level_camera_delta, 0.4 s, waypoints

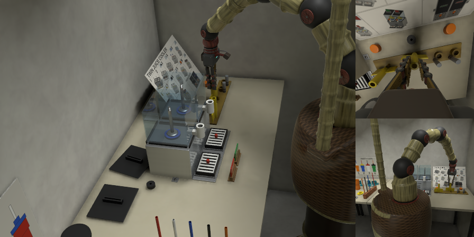R 68 1060 1753, 0 100 0, 43 0 90, 22. Base. Camera 1164, -6 58 81, 100 10 0

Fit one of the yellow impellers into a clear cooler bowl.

R472362444500496500495 B500500500
